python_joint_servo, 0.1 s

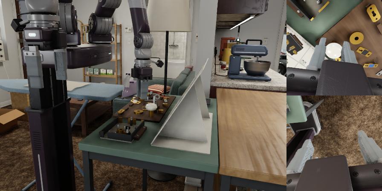R joints 66 11 22 116 1 31 -67, 189 -478 248, 1 1 -100, 0 -100 -1, 94. L joints -42 43 17 102 3 18 -108, 341 -69 114, -1 -1 -100, -55 83 0, 34. Torso joints 872. Base. Camera 532 -983 352, -19 95 -25, 98 20 1
right.servo_j([1.158, 0.199, 0.391, 2.018, 0.022, 0.540, -1.178])
right.gripper.move(0.094)
left.servo_j([-0.730, 0.753, 0.293, 1.782, 0.058, 0.315, -1.883])
left.gripper.move(0.034)
torso.move(0.872)
base.move(0.000, 0.000, 0.000)

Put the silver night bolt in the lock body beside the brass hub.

right.servo_j([1.157, 0.198, 0.391, 2.019, 0.021, 0.539, -1.176])
left.servo_j([-0.569, 0.695, 0.338, 1.873, 0.028, 0.241, -1.770])
